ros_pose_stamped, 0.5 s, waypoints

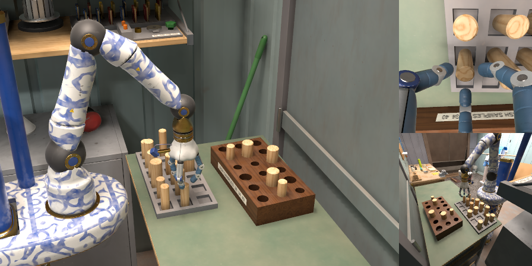R 399 -42 105, 0 0 -100, 57 82 0, 38, tips 0 -27 147, 23 14 146, -23 13 146. Base. Camera -35 -1300 989, 32 82 -48, 93 -36 0
pose: {position: {x: 0.3988, y: -0.0416, z: 0.1050}, orientation: {x: -0.298, y: -0.954, z: -0.001, w: 0.001}}
gripper: {position: 0.0379}
thumb: {thumb_x: 0.0000, thumb_y: -0.0267, thumb_z: 0.1467}
index: {index_x: 0.0235, index_y: 0.0137, index_z: 0.1461}
middle: {middle_x: -0.0234, middle_y: 0.0134, middle_z: 0.1462}
base: {forward: 0.0000, left: 0.0000, turn_left: 0.000}

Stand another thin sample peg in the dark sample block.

pose: {position: {x: 0.3990, y: -0.0418, z: 0.0764}, orientation: {x: -0.298, y: -0.954, z: -0.001, w: 0.000}}
gripper: {position: 0.0228}
thumb: {thumb_x: 0.0000, thumb_y: -0.0181, thumb_z: 0.1468}
index: {index_x: 0.0170, index_y: 0.0096, index_z: 0.1469}
middle: {middle_x: -0.0163, middle_y: 0.0093, middle_z: 0.1470}
